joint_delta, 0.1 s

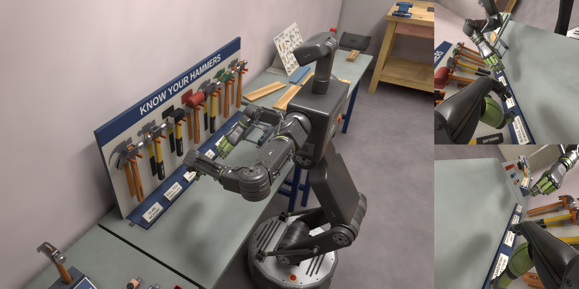R joints 30 8 -53 115 30 -79 -31, 378 95 136, 40 1 -92, -1 100 1, 96, tips 15 -19 119, 21 111 122, 4 113 121, -13 113 118, -27 108 100. L joints 48 97 -62 113 128 -52 -99, 358 372 200, 34 0 -94, 0 100 0, 29, tips 15 -25 124, 24 -69 125, 6 -69 125, -9 -40 66, -21 -39 59. Torso joints 446. Base. Camera -267 1195 1186, 43 -66 -62, -85 -53 -2

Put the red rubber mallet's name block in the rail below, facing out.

R509505492504506500513500t500499499i500504497m500500500r500500500l499503498 L500500500501500500501499t500501500m500500500r500500500l500500500 B500500500
